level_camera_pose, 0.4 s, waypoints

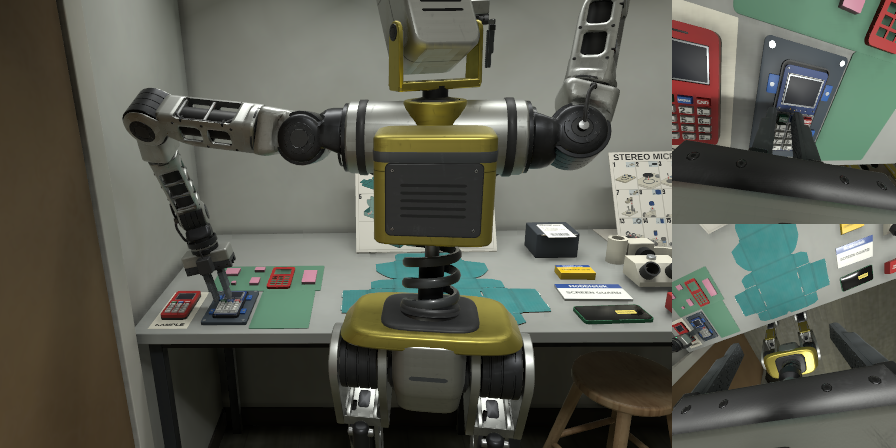R 257 34 1181, 0 100 0, 99 0 -17, 110. L -292 554 1176, 22 98 3, 98 -22 -4, 20. Base. Camera 589, -1 31 95, 100 3 0
R564509545500600500599500483110 L427639544522598503598478496020 B500500500

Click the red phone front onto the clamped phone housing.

L434634544517599503598483496020
